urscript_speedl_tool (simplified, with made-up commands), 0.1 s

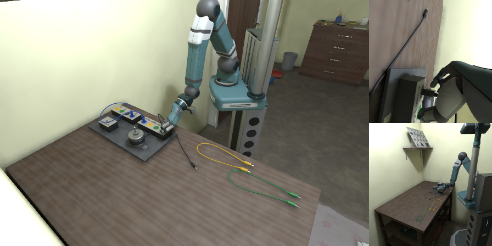R -126 604 767, -77 63 -5, -2 -10 -99, 18, tips 17 23 107, 17 67 108, 7 44 67. Base. Camera 667, -1 60 80, 100 2 0

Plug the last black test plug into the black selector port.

speedl(in_tool([0.000, 0.000, 0.000, 0.00, 0.00, 0.00]), a=5)
rq_move(213)
set_thumb([0.000, 0.000, 0.000])
set_index([0.004, -0.012, -0.006])
set_middle([-0.010, -0.007, 0.026])
set_base([0.000, 0.000, 0.00])
